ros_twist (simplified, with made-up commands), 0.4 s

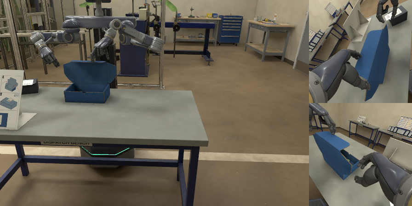R 383 -227 199, 2 50 -86, 92 33 21, 31, tips 15 24 124, 24 70 125, 6 70 125, -10 40 66, -21 39 60. L 418 70 249, 1 -1 -100, -68 73 -1, 96, tips 15 10 123, 25 -103 125, 7 -103 126, -10 -40 66, -21 -39 59. Base. Camera 1927 407 601, -92 1 -40, 0 100 2

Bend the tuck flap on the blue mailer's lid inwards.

right_twist: {linear: {x: 0.000, y: 0.000, z: 0.000}, angular: {x: 0.00, y: 0.00, z: 0.00}}
right_gripper: {position: 0.031}
right_thumb: {thumb_x: 0.000, thumb_y: 0.000, thumb_z: 0.000}
right_index: {index_x: 0.000, index_y: 0.000, index_z: 0.000}
right_middle: {middle_x: 0.000, middle_y: 0.000, middle_z: 0.000}
right_ring: {ring_x: 0.000, ring_y: 0.000, ring_z: 0.000}
right_little: {little_x: 0.000, little_y: 0.000, little_z: 0.000}
left_twist: {linear: {x: -0.057, y: 0.050, z: 0.140}, angular: {x: 0.01, y: 0.00, z: 0.13}}
left_gripper: {position: 0.066}
left_thumb: {thumb_x: 0.000, thumb_y: -0.044, thumb_z: 0.001}
left_index: {index_x: -0.001, index_y: 0.034, index_z: -0.001}
left_middle: {middle_x: -0.002, middle_y: -0.007, middle_z: -0.001}
left_ring: {ring_x: 0.000, ring_y: 0.000, ring_z: 0.000}
left_little: {little_x: 0.000, little_y: 0.000, little_z: 0.000}
cmd_vel: {linear: {x: 0.000, y: 0.000}, angular: {z: 0.000}}
